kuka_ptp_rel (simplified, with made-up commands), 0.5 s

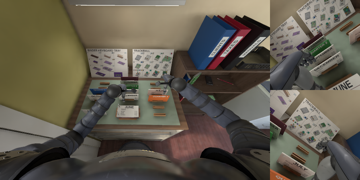R joints 30 45 -45 113 16 -69 53, 559 -216 175, 17 0 -98, 98 -1 17, 96, tips 15 -19 119, 21 113 120, 4 114 121, -13 114 118, -27 106 101. L joints 17 16 -36 114 4 -87 40, 490 80 138, -2 -6 -100, -100 2 2, 80, tips 15 5 124, 21 -90 125, 4 -91 125, -13 -91 122, -27 -91 108. Torso joints 864. Base. Head 0 54. Camera 123 0 716, 58 0 -81, 0 -100 0

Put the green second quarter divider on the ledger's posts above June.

R: PTP_REL {A1 -0.02, A2 -0.04, A3 -0.02, A4 -0.05, A5 -0.05, A6 0.04, A7 0.00}
L: PTP_REL {A1 12.07, A2 -1.13, A3 3.05, A4 -20.51, A5 6.57, A6 9.06, A7 -6.73}
L: GRIP(43.4)
L: SET_thumb({thumb_x 0.2, thumb_y -17.0, thumb_z 0.3})
L: SET_index({index_x -0.1, index_y 19.8, index_z 0.1})
L: SET_middle({middle_x 0.1, middle_y 19.9, middle_z 0.1})
L: SET_ring({ring_x 0.0, ring_y 19.7, ring_z 0.0})
L: SET_little({little_x 0.1, little_y 18.8, little_z 0.2})
